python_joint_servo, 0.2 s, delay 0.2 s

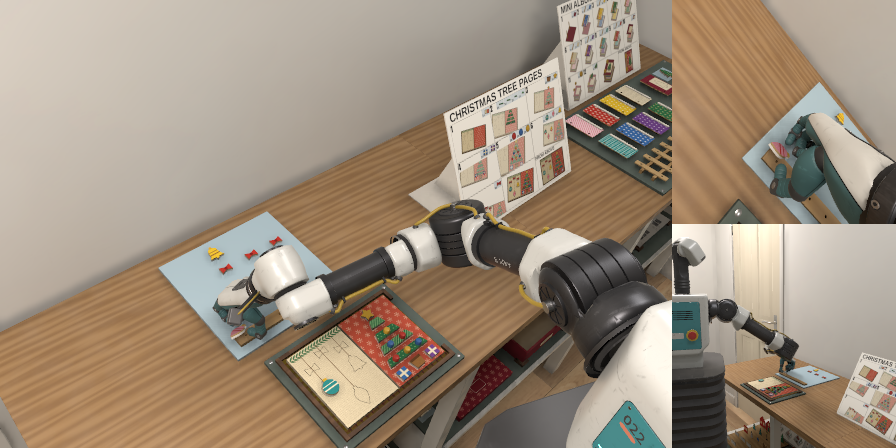R joints -14 56 100 29 -68 68, 360 -544 15, -10 14 -99, 59 -79 -17, 19, tips 17 23 106, 17 70 108, 6 44 75, -10 40 66, -22 39 60. Torso joints 365. Base. Camera 514 134 1008, -30 -64 -71, -94 34 9
arm.servo_j([-0.240, 0.979, 1.737, 0.502, -1.189, 1.188])
arm.gripper.move(0.019)
arm.move_thumb(0.017, 0.023, 0.106)
arm.move_index(0.017, 0.070, 0.108)
arm.move_middle(0.006, 0.044, 0.075)
arm.move_ring(-0.010, 0.040, 0.066)
arm.move_little(-0.022, 0.039, 0.060)
torso.move(0.365)
base.move(0.000, 0.000, 0.000)

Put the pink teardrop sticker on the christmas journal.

arm.servo_j([-0.198, 0.964, 1.682, 0.511, -1.180, 1.137])
arm.move_thumb(0.017, 0.024, 0.106)
arm.move_index(0.017, 0.071, 0.107)
arm.move_little(-0.021, 0.039, 0.059)
